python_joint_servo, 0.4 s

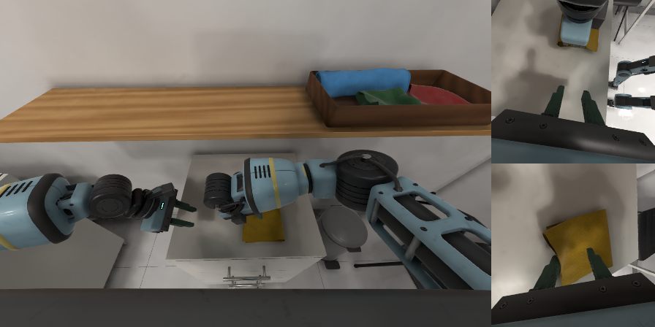R joints 100 2 -103 89 -110 101 91, 417 -18 786, 8 -41 -91, 0 -91 41, 52. L joints 94 65 -93 127 81 -43 -35, 393 168 842, 12 -58 -81, -99 0 -14, 34. Torso joints 419. Base. Head 0 49. Camera 186 0 1323, 66 0 -75, 0 -100 0
right.servo_j([1.737, 0.027, -1.800, 1.558, -1.925, 1.760, 1.580])
right.gripper.move(0.052)
left.servo_j([1.634, 1.143, -1.627, 2.213, 1.415, -0.748, -0.613])
left.gripper.move(0.034)
torso.move(0.419)
base.move(0.000, 0.000, 0.000)
head.move(0.002, 0.851)

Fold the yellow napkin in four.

right.servo_j([1.737, 0.034, -1.780, 1.572, -1.927, 1.736, 1.583])
right.gripper.move(0.066)
head.move(0.002, 0.849)
